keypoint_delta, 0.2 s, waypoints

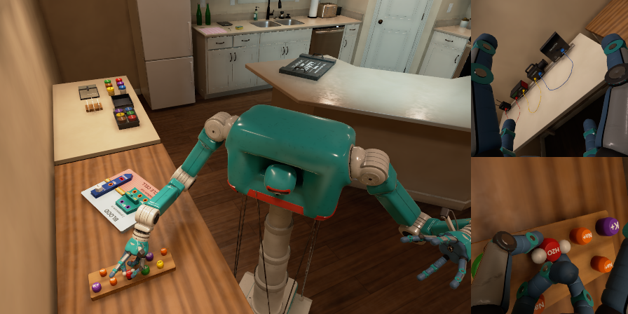R -355 996 692, -28 78 -57, -89 0 45, 22, tips 0 -18 123, 94 0 110, 0 17 124, 17 0 79. L 502 651 501, -91 14 -38, -38 3 92, 126, tips 0 73 123, 73 0 123, 0 -73 123, -73 0 123. Base. Camera 1904, 2 57 82, 100 -3 0

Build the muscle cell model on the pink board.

R498467510483501508510500495t500504498i500500500m500493497r500500501 L500500500 B500500500
